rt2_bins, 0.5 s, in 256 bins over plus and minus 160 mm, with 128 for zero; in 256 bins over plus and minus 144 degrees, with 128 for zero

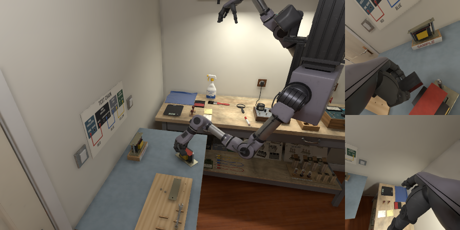R 555 -37 1726, 0 0 -100, 100 0 0, 96, tips 15 -12 123, 26 105 124, 5 106 125, -16 106 122, -40 102 103. L 522 442 1019, 1 -1 -100, -46 -89 0, 30, tips 15 -26 124, 23 -70 125, 5 -70 125, -12 -43 56, -28 -40 51. Base. Camera -133 1225 1857, 59 -63 -50, -74 -67 -2

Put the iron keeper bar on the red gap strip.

0 128 128 128 128 128 128 0 128 128 128 128 128 128 128 128 128 128 128 128 128 128 128 127 92 130 128 128 143 216 128 128 128 128 128 128 128 128 128 128 128 128 128 128 128 128 128 128
